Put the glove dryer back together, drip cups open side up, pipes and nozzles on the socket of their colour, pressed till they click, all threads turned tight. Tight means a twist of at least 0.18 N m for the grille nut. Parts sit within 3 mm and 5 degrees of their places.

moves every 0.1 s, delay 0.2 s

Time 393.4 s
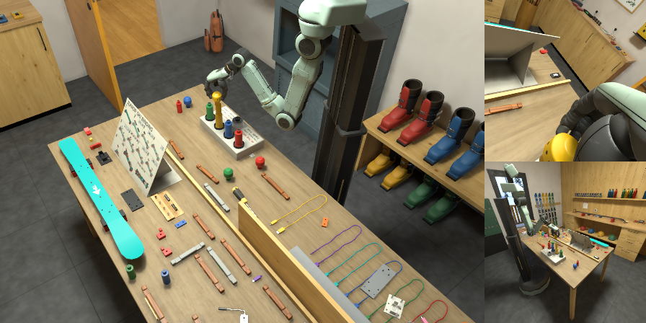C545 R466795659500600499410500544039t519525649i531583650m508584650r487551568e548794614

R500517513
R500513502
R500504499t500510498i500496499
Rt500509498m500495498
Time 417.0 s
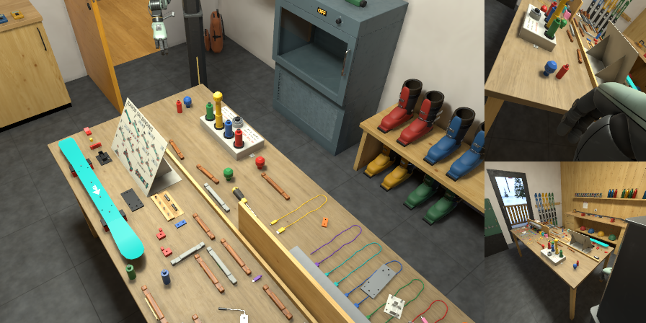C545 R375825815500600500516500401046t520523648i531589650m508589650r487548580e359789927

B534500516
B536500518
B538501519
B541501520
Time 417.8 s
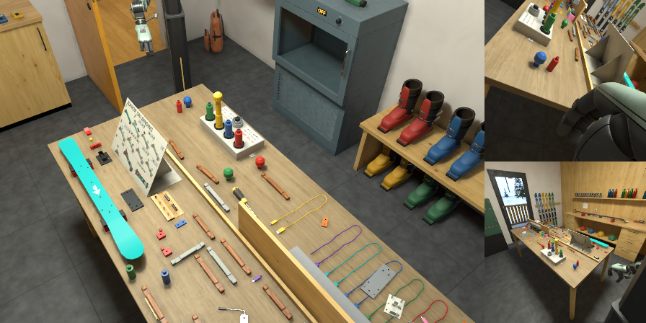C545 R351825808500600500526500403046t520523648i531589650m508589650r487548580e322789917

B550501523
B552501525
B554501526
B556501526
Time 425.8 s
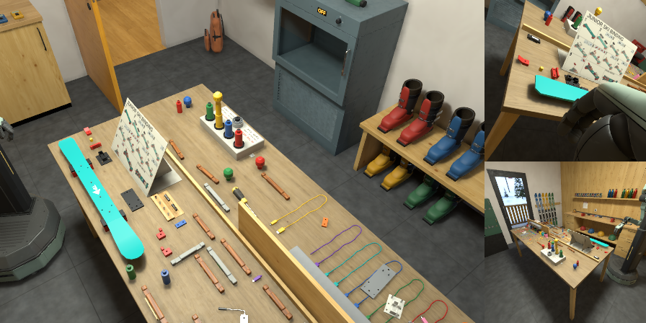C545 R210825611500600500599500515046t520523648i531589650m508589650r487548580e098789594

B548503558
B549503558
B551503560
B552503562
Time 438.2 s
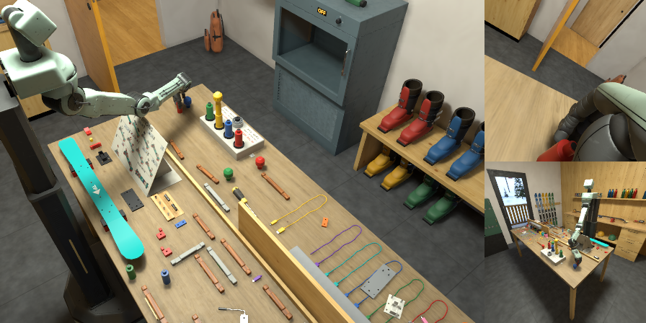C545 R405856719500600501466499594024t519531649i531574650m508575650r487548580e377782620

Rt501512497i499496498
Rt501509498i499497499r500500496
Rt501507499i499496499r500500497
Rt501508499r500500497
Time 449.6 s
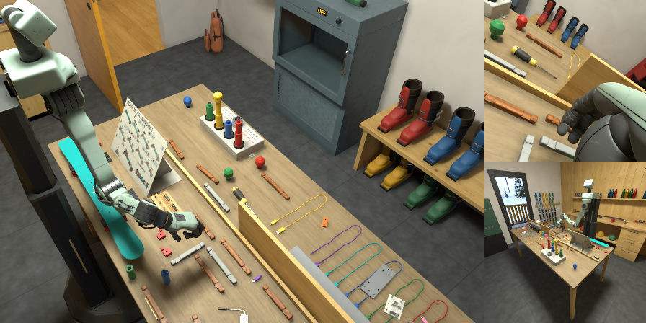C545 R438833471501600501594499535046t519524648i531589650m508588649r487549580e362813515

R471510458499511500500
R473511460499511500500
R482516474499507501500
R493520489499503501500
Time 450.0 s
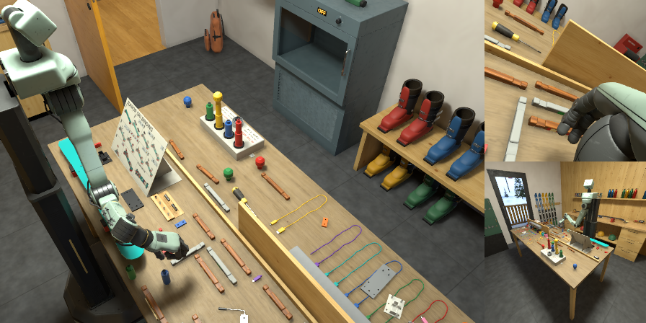C545 R425837453501600501598499519046t519524648i531589650m508588649r487549580e356813510

R499514498
R500505501
hold
hold
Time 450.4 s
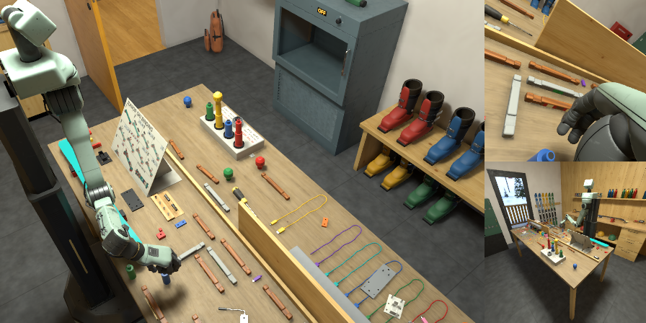C545 R421844447500600500599500514046t519524648i531589650m508588649r487549580e354813511

R500505502
R499512504t500501500i500499500m500499500
R499519503t500504500i500496500m500496500
R500523501
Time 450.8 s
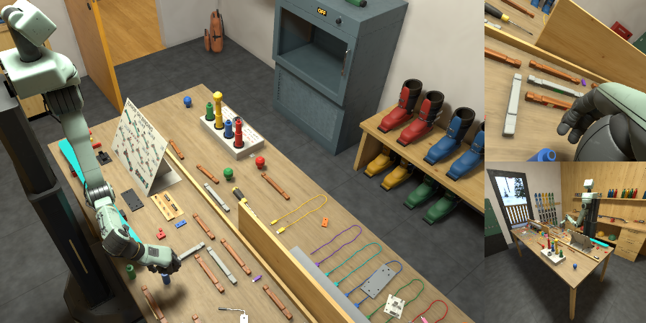C545 R421846448500600500599500514046t519524648i531589650m508588649r487549580e354814512

R500521500t500504500i500496500m500496500
R500517500t500503500i500496500m500496500
R500509500i500496500m500496500
Rt500503500i500496500m500496500
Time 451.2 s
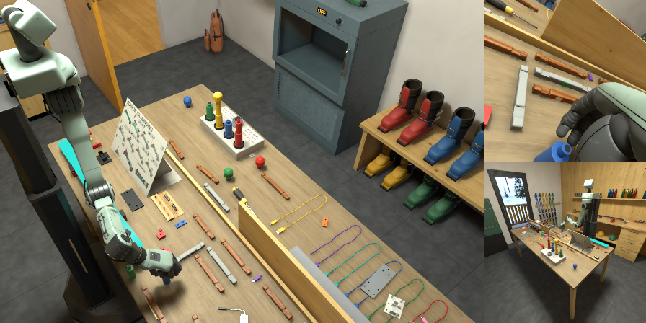C545 R421855448500600500599500514037t519528648i531584650m508584649r487549580e353815514

Ri500496500m500496500
Rt500503500i500496500m500496500
Rt500503500i500496500m500496500
Rt500503500i500496500m500496500
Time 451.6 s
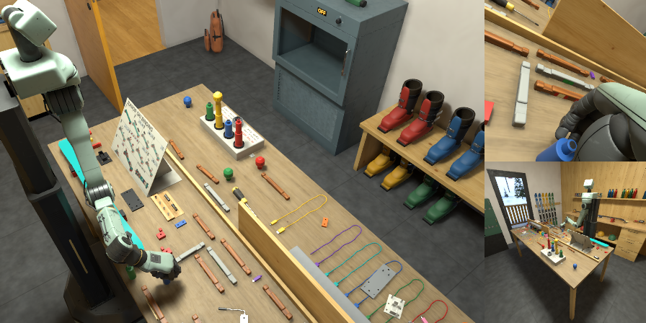C545 R421856448500600500599500514028t519531648i531578650m508578649r487549580e353815514

Rt500503500i500495500m500496500
Rt500499500i500501500m500496500
Rt500502500i500499500m501500500
Rt501508498i499497499m500499499r500500498
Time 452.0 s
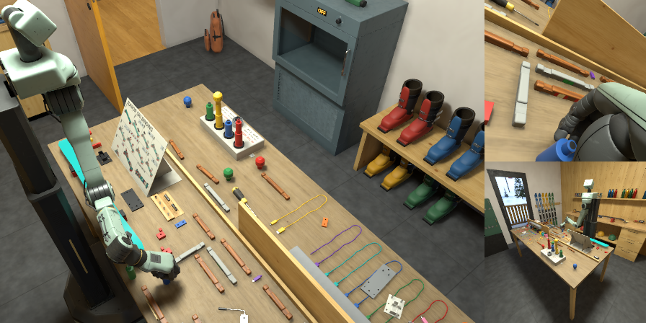C545 R421856448500600500599500514024t519532649i531575650m508574650r487549580e353815514

Rt501511498i499495499m500498499r500500496
Rt501508499i499496499
R500499501t500508499m500497499r500500496
R501490503i499495498r500500497
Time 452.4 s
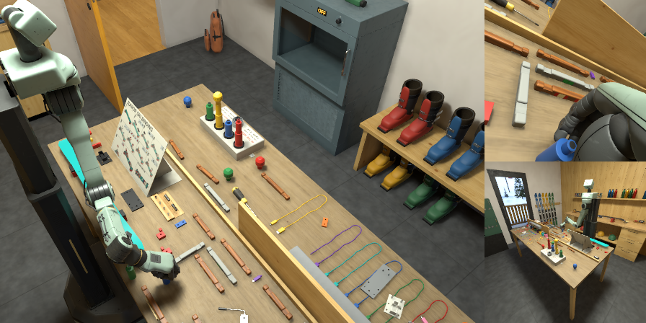C545 R421856448500600500599500514022t520534648i531576650m508575650r487549577e353815514

R503479506500499500500t501510497i499493498m500495498r500500497
R510470517500497500500m500494498r500501497
R516466528500495500500r500501497
R520466535500494500500t501511497r500501497
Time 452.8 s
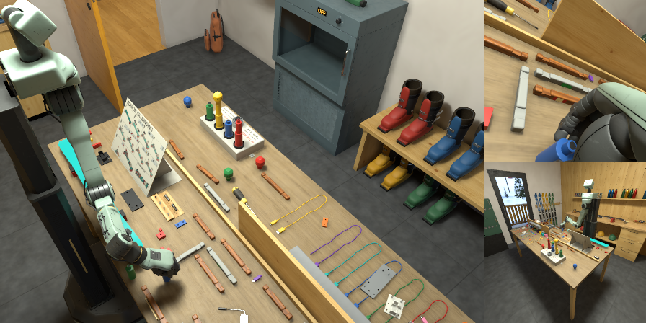C545 R422850451500600500599500515022t519534649i530575650m508574650r487549573e354815515

R522468538501494500500t501513497i499493498r500501497
R522471539501493500500t501514497m500494498
R522473540501493500500r500501498
R524477543501493500500
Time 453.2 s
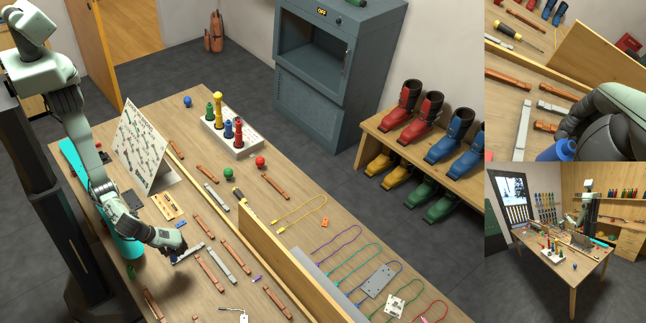C545 R431835466500600499597500524022t519534648i531575650m508574650r487550569e359815518

R525480545501492500500
R524482545501492500500
R524484545501492500500
R525487546501492500500
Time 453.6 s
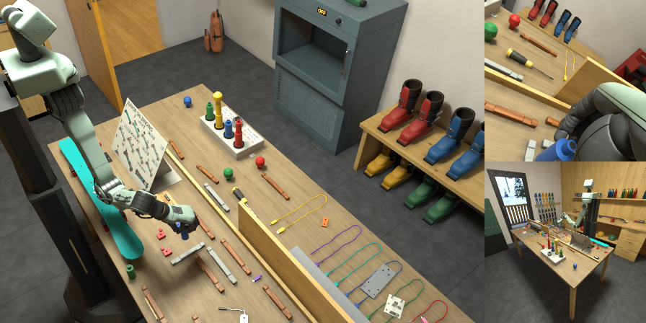C545 R442825486500600499594500535022t519534648i531575650m509574650r487551568e365814522

R525488547501492499500
R525489547501493499500
R524491547501493500500
R524491547500492500500
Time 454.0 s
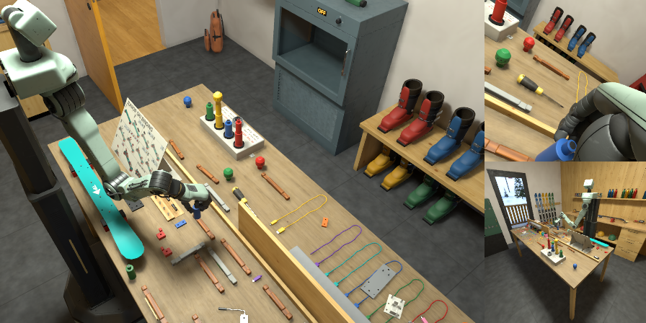C545 R453819506500600500589500546022t519534648i531575650m509574650r487551568e372813527

R523491548500492499500
R522490548501492499500
R521489548501491499500
R520489549501490500500
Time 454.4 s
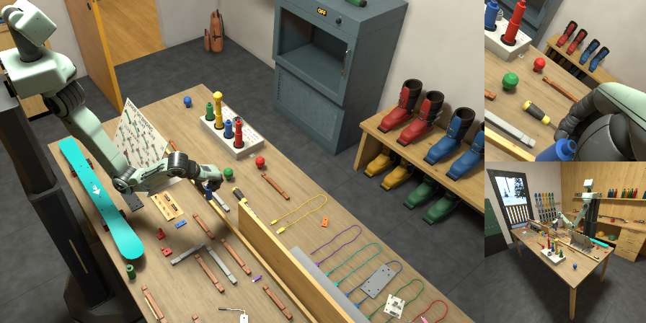C545 R464815528500600499583501556022t519534648i531575650m509574650r487551568e381810533

R519488549501490500500
R517487549501490499500
R515487549501490499500
R513486550500489500500
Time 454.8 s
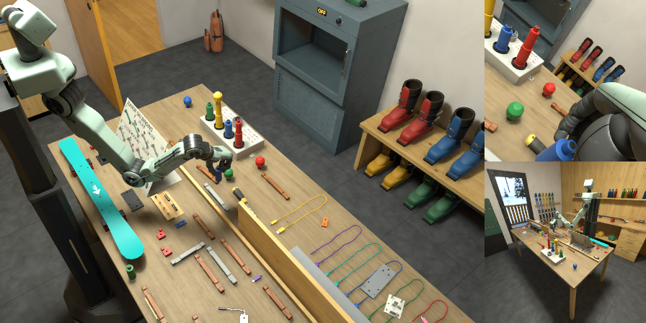C545 R473810550500600500573501568022t519534648i531575650m509574650r487551568e390806540

R512485551500488500500
R511484550501488499500
R509483550501488499500
R507483550501488500500
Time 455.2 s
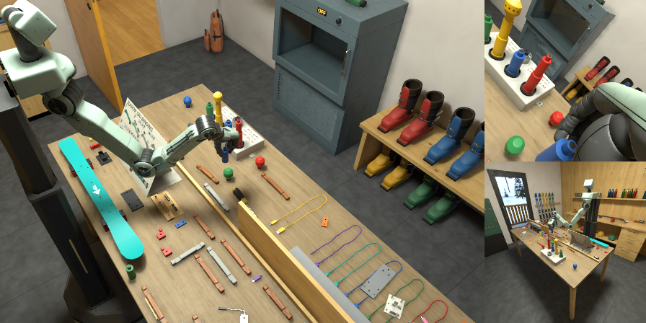C545 R479804572499600499560501580022t519534648i531575650m509574650r487551568e400799549

R506484551501487500500
R505486552501487499500
R504488552501488499500
R502492553501488500500
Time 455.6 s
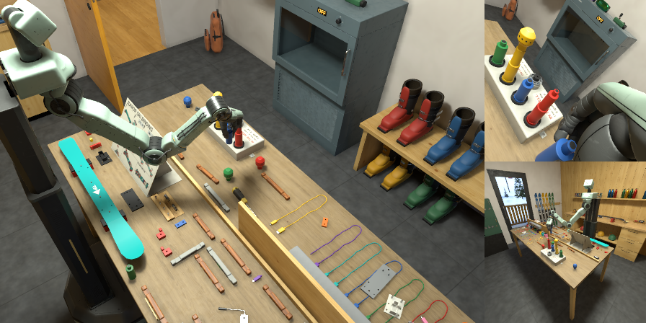C545 R483796595500600500543500590022t519534648i531575650m509574650r487551568e408791560

R500496553500488500500
R498501553500489499500
R496507552501490499500
R493514550501491500500
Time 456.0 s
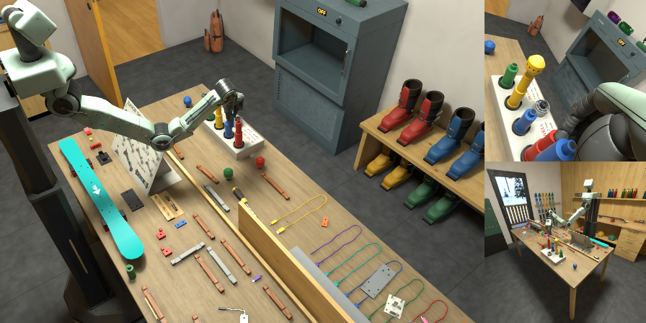C545 R484794619499600499525501597022t519534648i531575650m509574650r487551568e412783572

R492520548501492499500
R492528543501493499500
R493533535501495500500
R496532520501497500500
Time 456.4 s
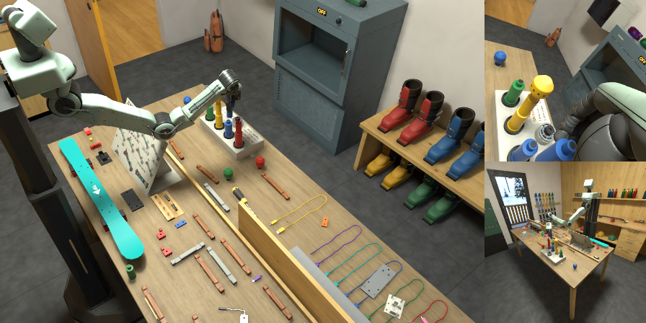C545 R481801642500600500511500599022t519534648i531575650m509574650r487551568e411781583

R498526507t502513497i500494499m499493497
R500515500
R500505498
hold
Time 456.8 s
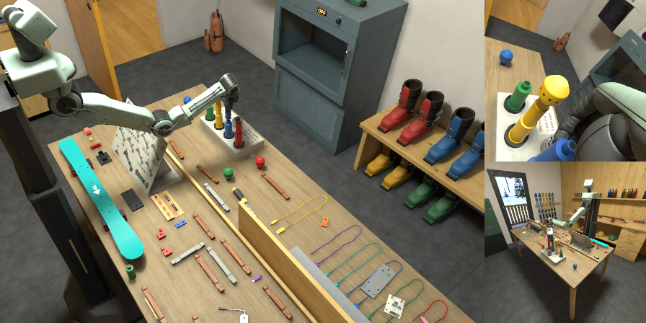C545 R479813650499600500507500600022t520534648i531575650m508574650r487551568e408783585

hold
hold
R500500500t502524493i498488496m499489495r500500501
R500501501t504537485i497481493m499482491
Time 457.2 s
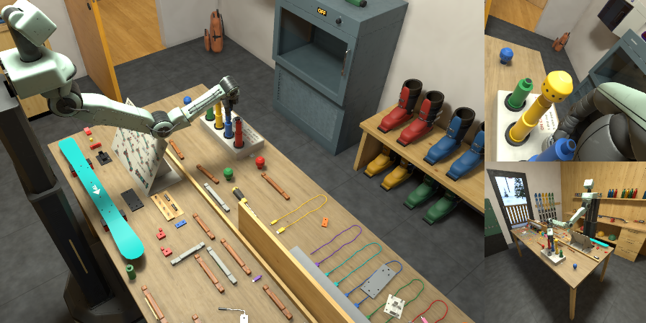C545 R479814650500600500507500600021t520534648i532575650m508574650r487551568e408783584

R500504501t505542482i496478492m499480490
R500506500m499480490
R500507500t505541482i495477491r500500499
R500507500
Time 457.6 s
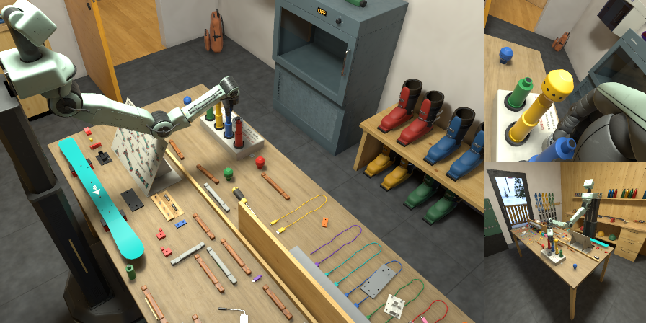C545 R479815650500600500507500600019t520536648i532575650m507572649r487551568e408783584

Rm501482491
hold
R500500500
hold
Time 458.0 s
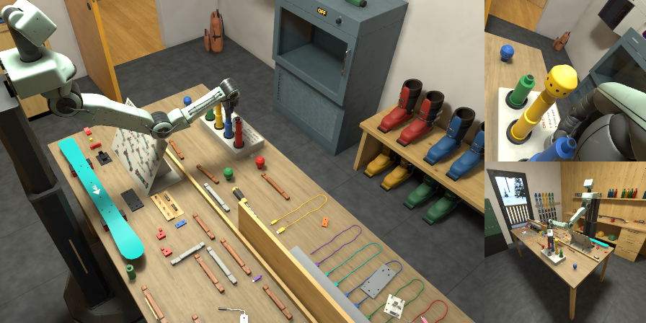C545 R479817650500600500507500600018t520536648i531576651m505571649r487551567e408784584

R500501500
R500507500
R500514500
R500517500
R500521500
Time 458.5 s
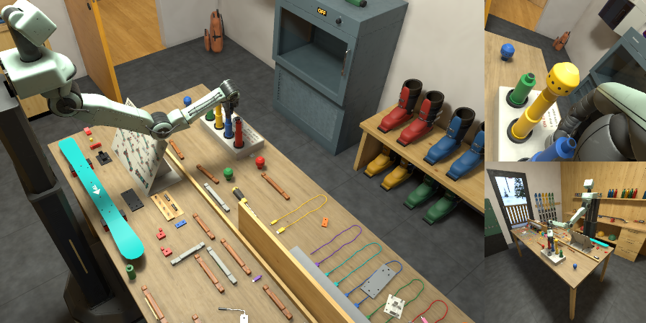C545 R480819650500600501507499600018t520536648i531576650m506571649r487551567e407784584

R500522501
R500520502
R500515502
R500509501
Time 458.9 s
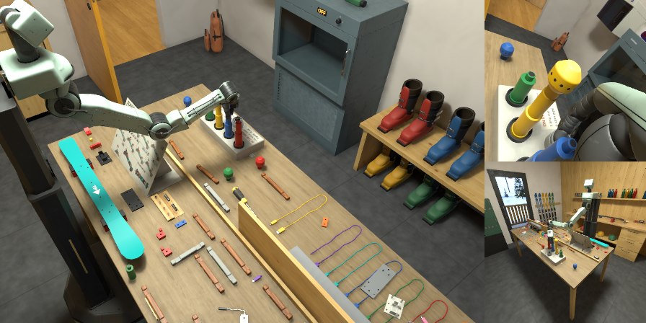C545 R479820649501600502507498600018t520536648i531575650m506571648r487551567e407784584

R500504501
R500499501499500500500
R500498501
hold
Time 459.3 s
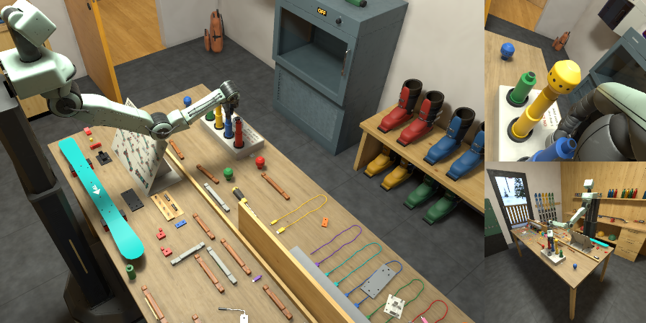C545 R480819649500600500507500600018t520536648i531575650m506571649r487551567e407785584

hold
R500499501t502522493i498488496m501491496
R500500501t500499500i500499500m500499500
Ri500501500m500501500
hold
Rt500501500i500501500m500501500
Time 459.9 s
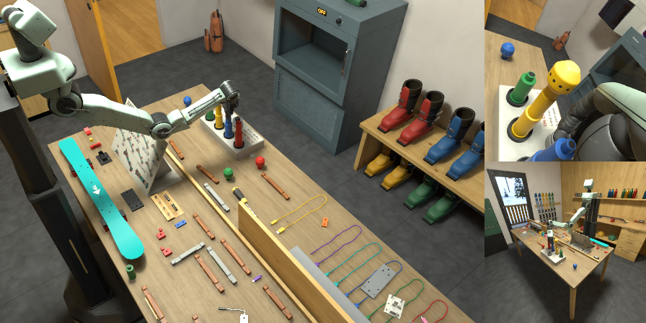C545 R480819650500600500507500600022t520532649i532576650m506571649r487551567e407784584

Ri500501500m500502500
Rt500497499i500505500m500506500r500500501
Rt500494499i499508499m501512500r500498506
Rt499491500i499509500m502513501r500499506
Rt499495501r500499507
Rr500499506
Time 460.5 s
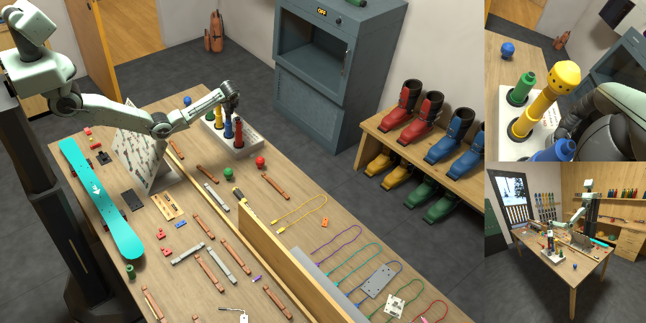C545 R479819650500600500507500600038t520527648i531584650m506583649r487550572e407784584

Rt500501500m501501500r500499505
R500498500r500499503
R500489500r500500502
R500478499t500499500i500501499m500501500
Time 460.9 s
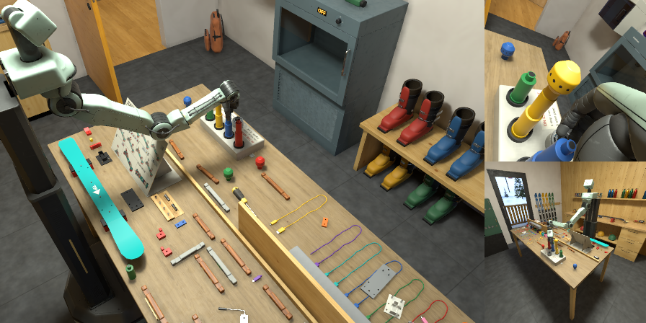C545 R479819650500600500507500600043t519525649i531587650m508587650r487549578e407784584

R502470490t500498500m500502500
R505468479500501500500i500501500
R509476465500502501500
R511487454500502501500i500501500
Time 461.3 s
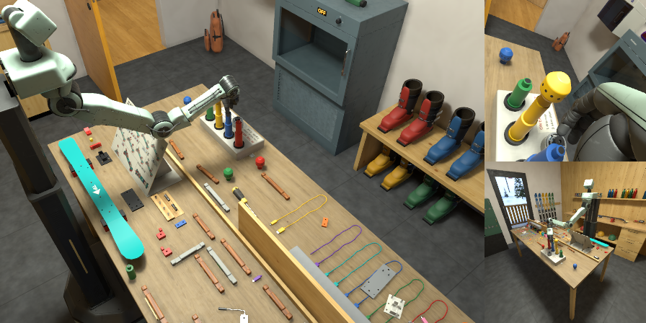C545 R480809647501600500508500600045t519524649i531588650m508588650r487549580e410782583

R512493449500502500500
R510495449500503500500
R504499448499506501500
R499503448499508501500
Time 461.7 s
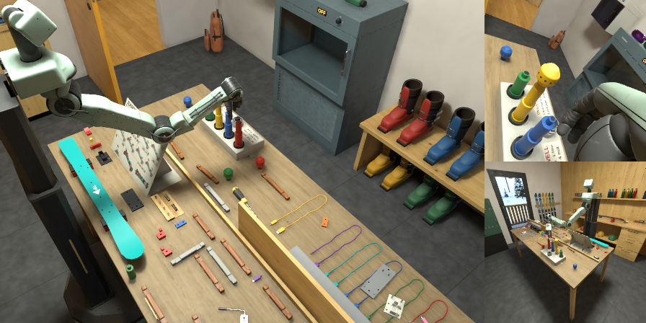C545 R485803626501600501511499599046t519524649i531589650m508589650r487549580e412784572

R494505449500509500500
R490508449500510500500
R487510450499512501500
R484511452499513501500
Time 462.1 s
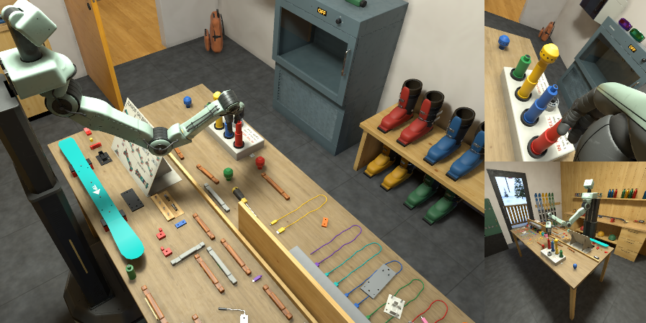C545 R483805600501600501526499597046t519524649i531589650m508589650r487549580e407793559

R481513453499513501500
R479514454499514501500
R478515455499515500500
R477515455499514500500
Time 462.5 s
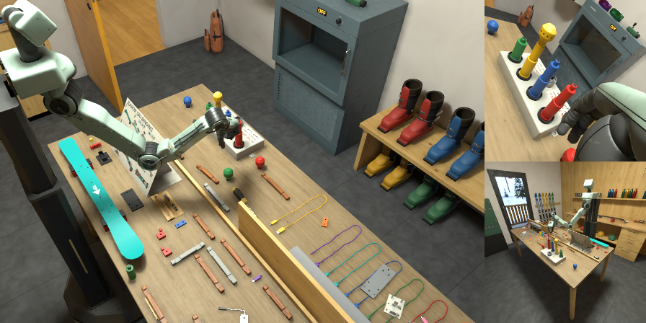C545 R474810579500600501546499589046t519524649i531589650m508589650r487549580e395803550

R476515455500514501500
R476514456500514501500
R476513456499514501500
R475512456499514501500
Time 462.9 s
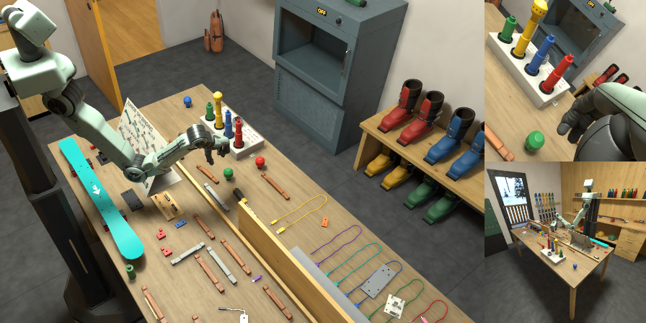C545 R465816561501600501562499578046t519524649i531589650m508589650r487549580e380812543

R474512456499514501500
R473511455499514501500
R473510456499513500500
R472509456499512500500
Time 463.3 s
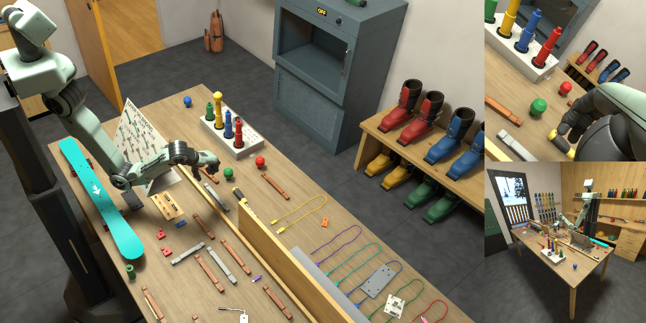C545 R452821539500600501579499561046t519524649i531589650m508589650r487549580e367817539

R471508456499512501500
R471508457500513501500
R471507457500513501500
R470507457499512501500
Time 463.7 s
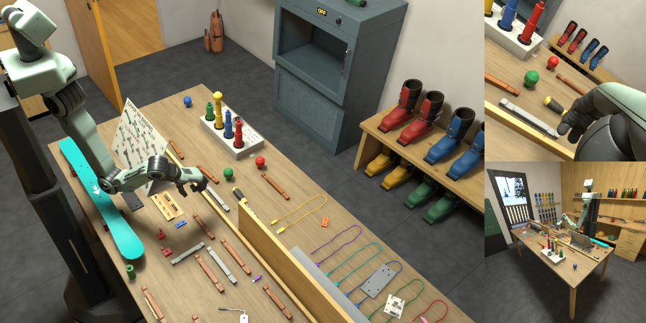C545 R440825522501600501588499547046t519524649i531589650m508589650r487549580e355820537

R470506457499511501500
R470507458499511501500
R469507457499511501500
R469508457499510501500
